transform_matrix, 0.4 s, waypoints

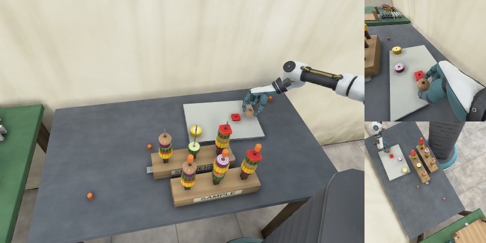R 384 -496 56, 3 53 -85, 100 -6 0, 20, tips 15 22 124, 15 70 125, 6 44 64, -10 41 57, -22 41 52. Base. Camera 327 265 791, 29 -58 -76, -87 -48 4
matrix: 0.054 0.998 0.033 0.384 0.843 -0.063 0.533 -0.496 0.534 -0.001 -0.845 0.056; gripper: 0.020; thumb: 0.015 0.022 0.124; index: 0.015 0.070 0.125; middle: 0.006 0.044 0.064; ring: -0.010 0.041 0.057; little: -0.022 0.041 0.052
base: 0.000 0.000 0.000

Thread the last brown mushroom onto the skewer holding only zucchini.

matrix: -0.084 0.994 -0.074 0.405 0.791 0.112 0.602 -0.433 0.606 -0.008 -0.795 0.130; gripper: 0.005; thumb: 0.016 0.029 0.123; index: 0.016 0.063 0.124; middle: 0.006 0.044 0.063; ring: -0.010 0.043 0.057; little: -0.021 0.040 0.052
